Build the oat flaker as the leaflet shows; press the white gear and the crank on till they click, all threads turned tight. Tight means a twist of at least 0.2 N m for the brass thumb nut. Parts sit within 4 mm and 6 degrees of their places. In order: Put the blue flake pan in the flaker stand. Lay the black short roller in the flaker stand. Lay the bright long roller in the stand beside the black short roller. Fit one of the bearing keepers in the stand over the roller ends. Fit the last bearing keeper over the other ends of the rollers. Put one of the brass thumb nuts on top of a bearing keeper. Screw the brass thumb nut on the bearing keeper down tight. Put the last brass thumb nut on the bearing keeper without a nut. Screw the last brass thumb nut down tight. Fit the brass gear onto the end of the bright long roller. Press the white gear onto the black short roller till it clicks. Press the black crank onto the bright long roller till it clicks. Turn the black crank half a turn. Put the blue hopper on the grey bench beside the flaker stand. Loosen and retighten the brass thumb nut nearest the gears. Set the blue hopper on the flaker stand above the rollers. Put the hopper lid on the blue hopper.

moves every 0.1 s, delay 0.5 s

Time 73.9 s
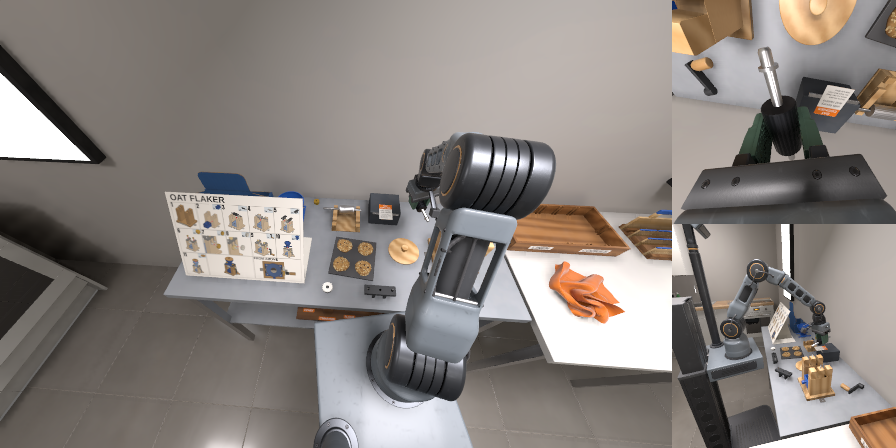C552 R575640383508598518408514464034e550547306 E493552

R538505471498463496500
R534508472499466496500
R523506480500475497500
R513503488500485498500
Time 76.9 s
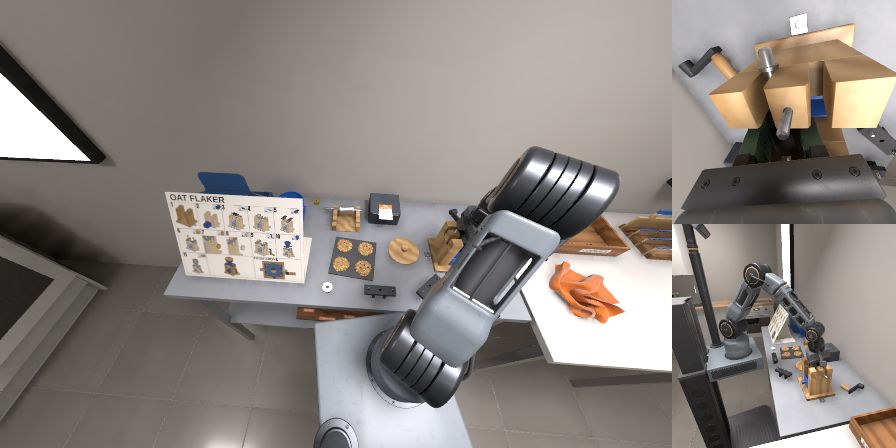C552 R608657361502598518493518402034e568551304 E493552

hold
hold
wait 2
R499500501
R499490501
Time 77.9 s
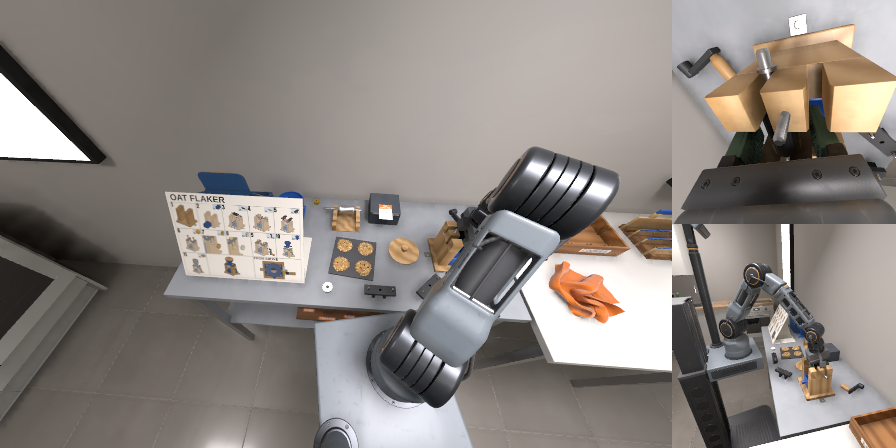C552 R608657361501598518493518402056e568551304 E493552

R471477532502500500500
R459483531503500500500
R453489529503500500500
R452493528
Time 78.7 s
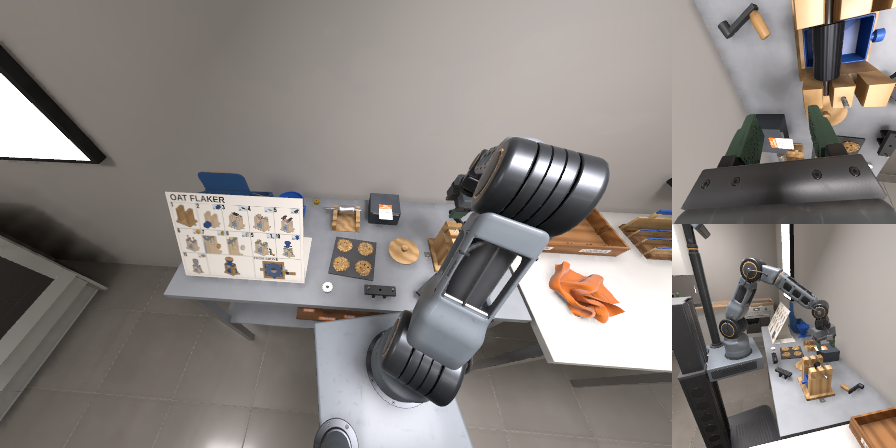C552 R593635377502598521493521403056e558546302 E493552

R448501521
R447503518502500501500
R448509515503500501500
R449516512503499500500
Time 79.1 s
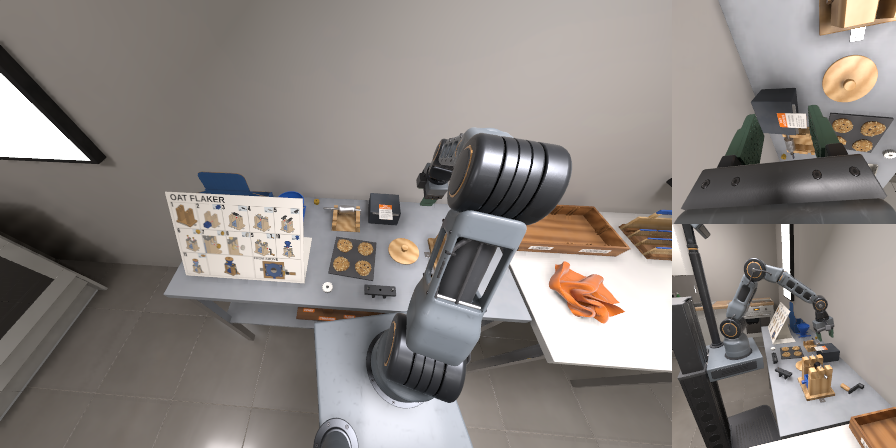C552 R569634390503597525493525403056e548546306 E493552

R451523509502499500500
R452529507503500500500
R454532505503500500500
R455532504502500500500
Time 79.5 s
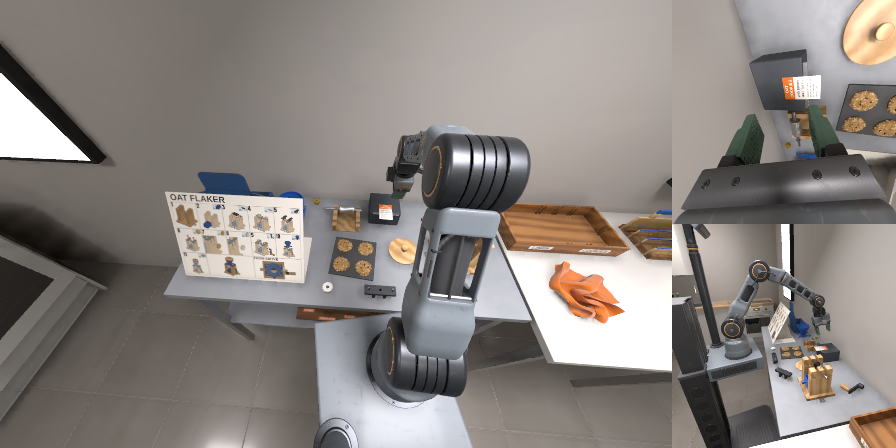C552 R547636397503596528492528404056e541548310 E493552

R457531504502500501500
R466525503502500501500
R478515502
R490507501501500500500
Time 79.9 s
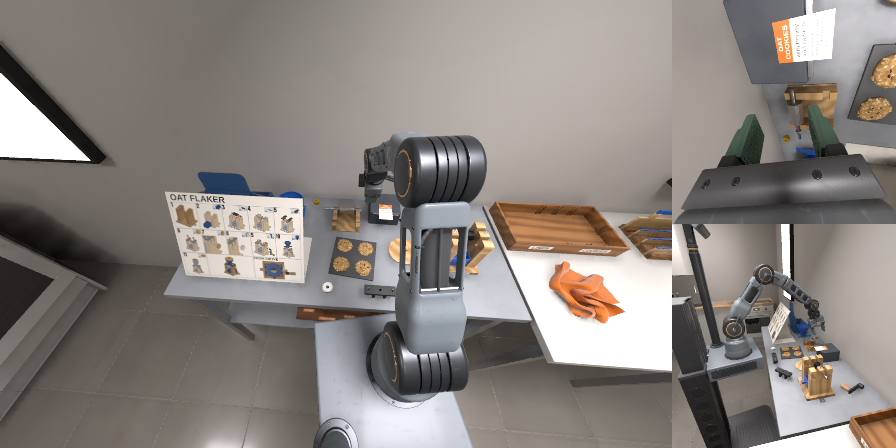C552 R526647401503595531493532405056e532552316 E493552

R497503501
hold
hold
hold
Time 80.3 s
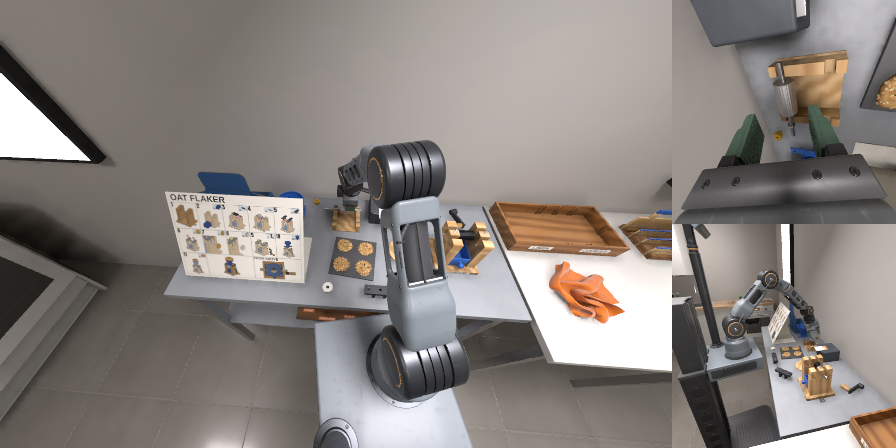C552 R513657402503594533492534406056e526557321 E493552

R501515505
R501531510
R501534511
R501527509
R501522507
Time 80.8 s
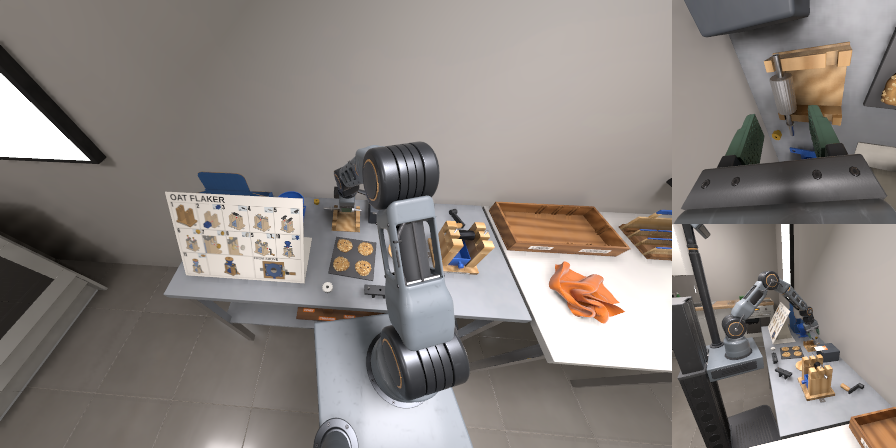C552 R511659403503594534492534406056e525559322 E493552

R501519507
R501511505
hold
hold
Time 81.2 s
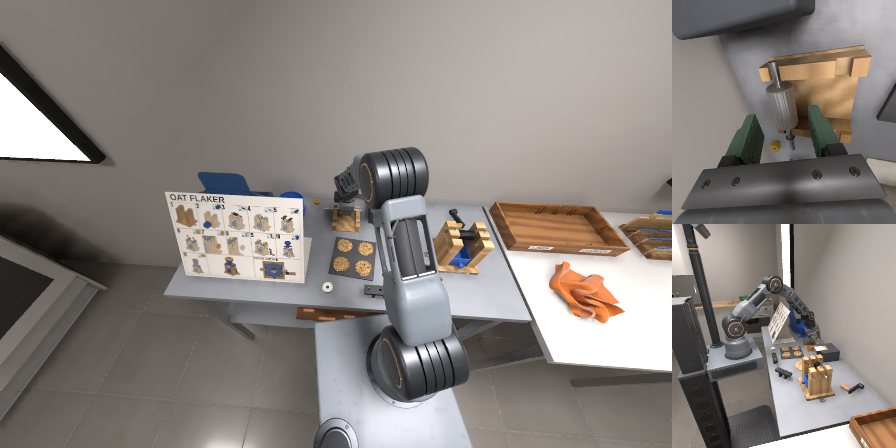C552 R511670406503594534492534406056e524567329 E493552

hold
R499500500500500500460
R500500500500500500460
R500500500500500500460
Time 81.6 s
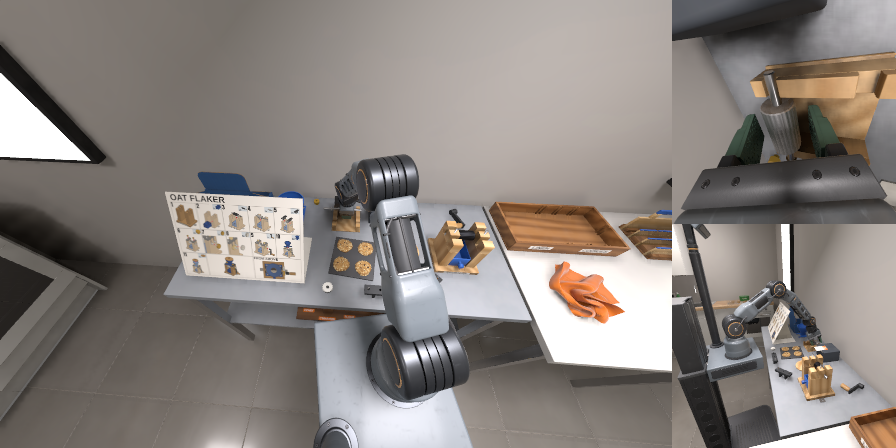C552 R512676409503594534492534406056e523571332 E493552

hold
R500500500500500500460
R501500500500500500460
R500500499
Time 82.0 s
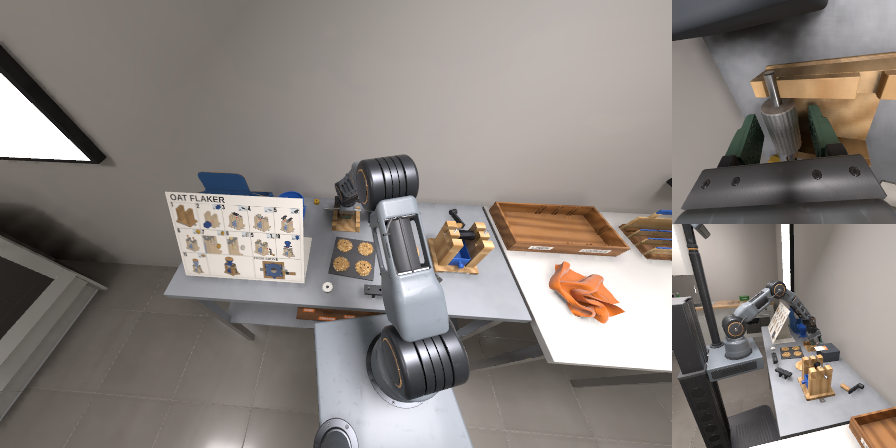C552 R512676409503594534492534406056e523571332 E493552

R501500499
hold
hold
R500500500
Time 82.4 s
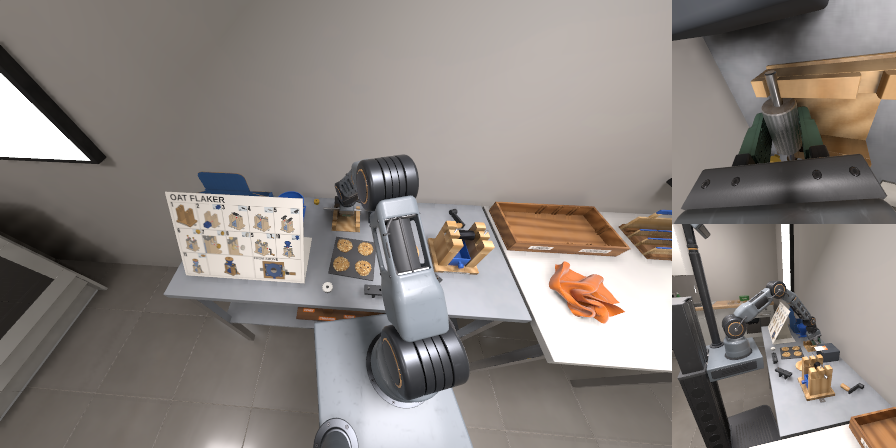C552 R512676409503594534492534406034e524571332 E493552

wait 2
R500485500
R502469499500502501500
R509457493501512508500
R517456484502523514500
R526459480502529518500
R532463478502532520500
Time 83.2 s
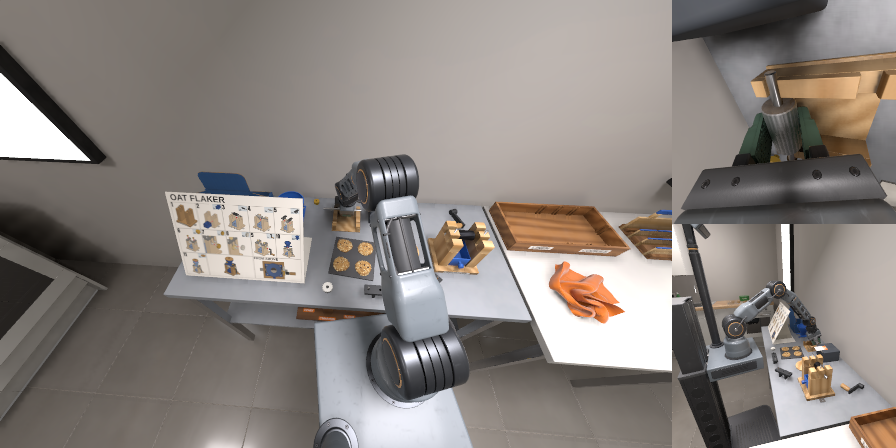C552 R512675408503594533492534406034e524570331 E493552

R536466477502533521500
R538467477502533521500
R539467477502533521500
R539468477502532520500
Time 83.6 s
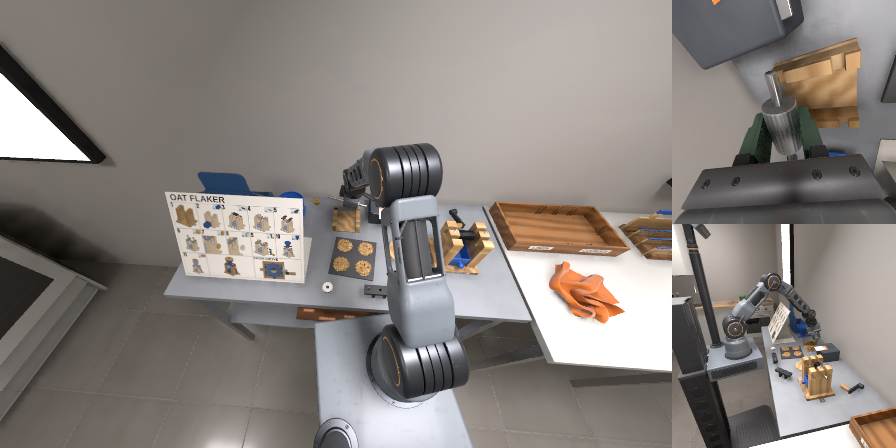C552 R518657403496593536461532413034e530557321 E493552

R541471476502532520500
R542475474501532520500
R544481473501532520500
R545487472502532519500
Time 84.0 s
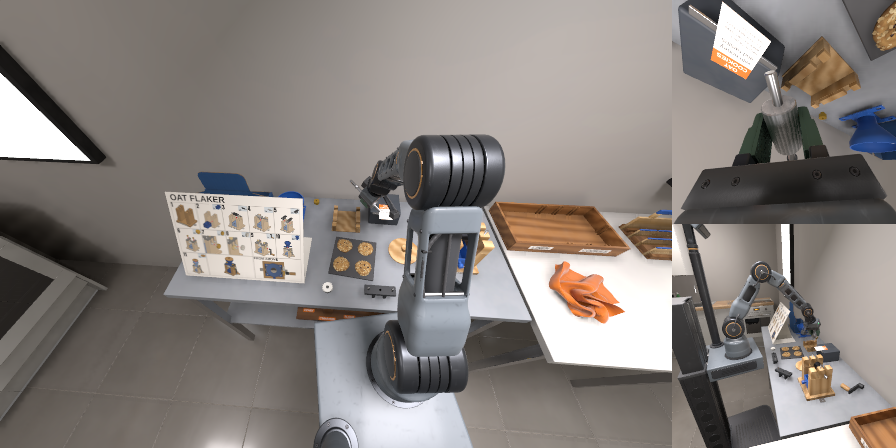C552 R534644393487590542418514444034e539546307 E493552

R546492471502532520500
R547495471502532520500
R548497472502532520500
R549497472501533520500
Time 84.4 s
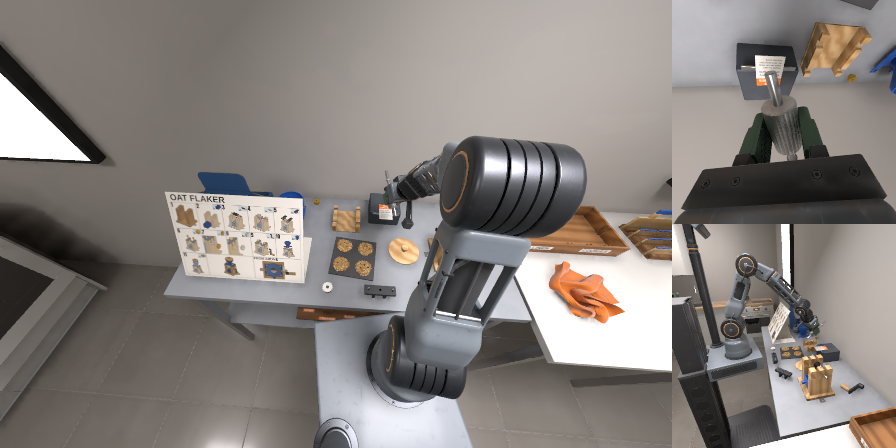C552 R551634382483584552402487488034e544539292 E493552

R550497473501533520500
R551497475502533520500
R552499476502533521500
R551502478502533520500
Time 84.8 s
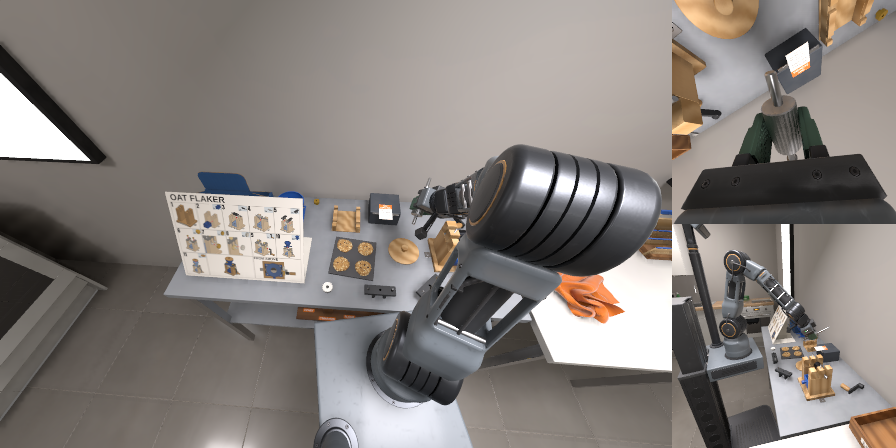C552 R571632370485577562414459531034e547538284 E493552

R543511482502532520500
R533521487501530518500
R518522493501521513500
R506516497501512507500
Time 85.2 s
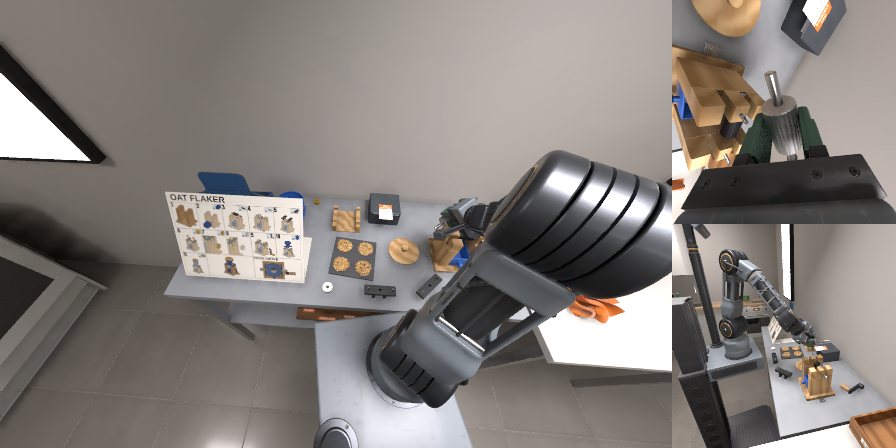C552 R589631360493573568448439560034e550537281 E493552

R500507499500506503500
hold
R500500500
hold
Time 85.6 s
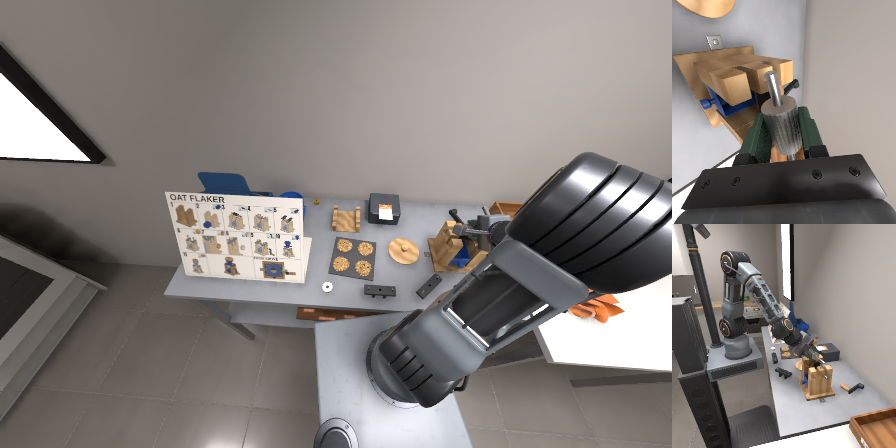C552 R606638353504571571499429571034e559540284 E493552

hold
hold
R501501499501500500500
R502503500
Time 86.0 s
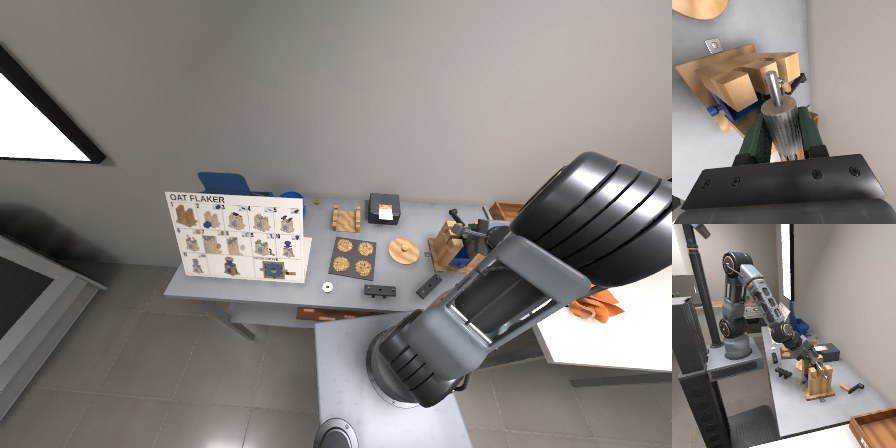C552 R606640353506571570505430571034e560541285 E493552

R502505500
R502505500
R501510500
R500515500
R500517500
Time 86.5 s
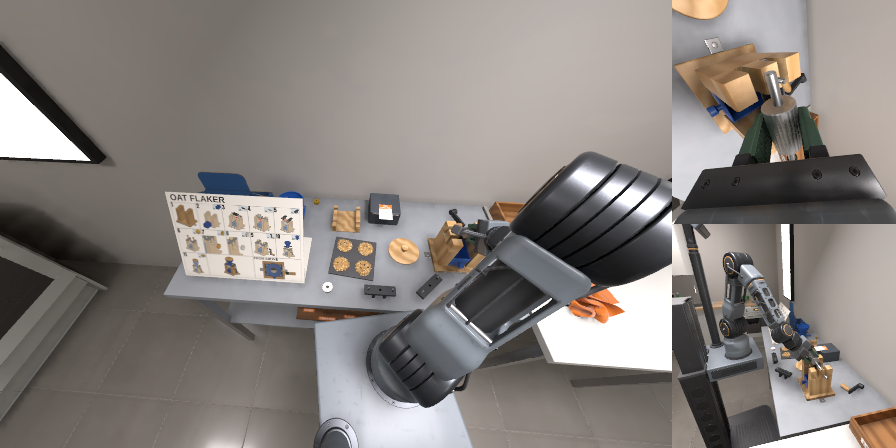C552 R607641353506571571505429570034e561541286 E493552

R499518499
R499517499
R499516500
R499512500
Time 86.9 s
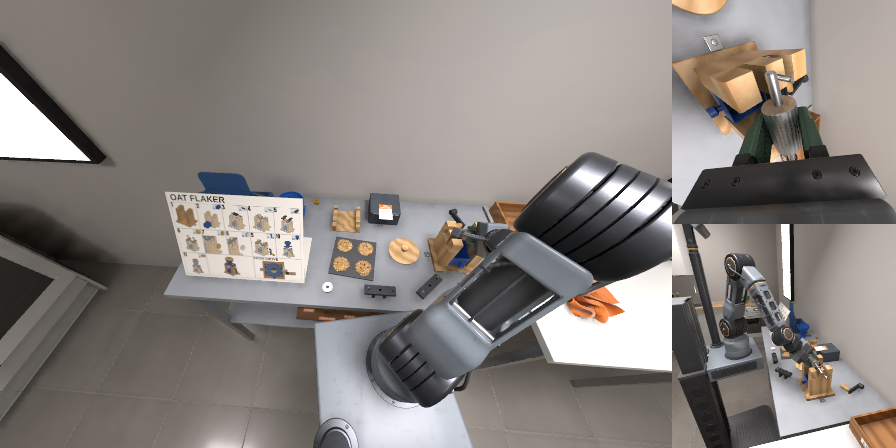C552 R607645354506570571505429570034e565543288 E493552

R500509499
R500504499
R500503499500500500500
hold
